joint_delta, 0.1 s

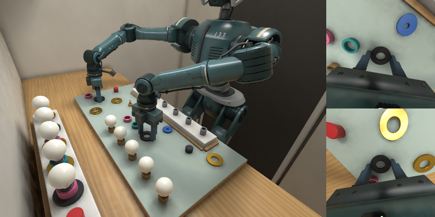R joints 90 44 -105 76 -87 76 -133, 546 -295 855, 0 0 -100, 26 97 0, 55. L joints 97 22 -115 85 -81 68 -104, 498 93 855, 0 0 -100, -26 97 0, 54. Torso joints 369. Base. Camera 775 523 1287, -54 -66 -52, -80 60 5

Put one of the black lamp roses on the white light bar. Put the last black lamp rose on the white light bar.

R501501500503500501502490 L501500501501500501500490 B500500500
